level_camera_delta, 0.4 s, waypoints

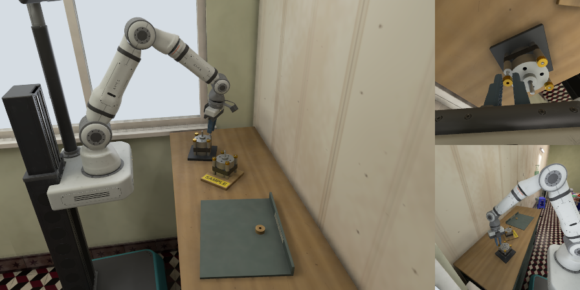R -33 621 1292, -19 98 10, -41 1 -91, 15. Camera 735, 0 48 88, 100 1 0

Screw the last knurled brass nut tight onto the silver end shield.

R501506498500505500485
